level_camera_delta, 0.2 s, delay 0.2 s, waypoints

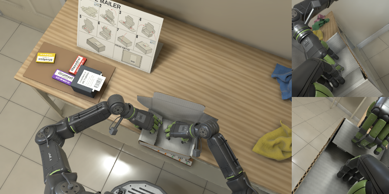R 137 1239 284, -2 100 -8, -95 1 33, 51, tips 15 14 124, 21 79 125, 4 80 125, -13 79 122, -27 82 109. L 2 1195 317, 13 99 -4, -94 14 32, 37, tips 15 -20 124, 21 -71 125, 4 -73 125, -12 -69 121, -28 -105 102. Base. Camera 2058, 0 93 37, 100 0 0

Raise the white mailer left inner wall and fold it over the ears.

R501507499498500498506t500500500i500500500m499511503r500500500l500500500 L496520502508505519494t500497499i500504499m500503500r500503500l500500500 B500500500
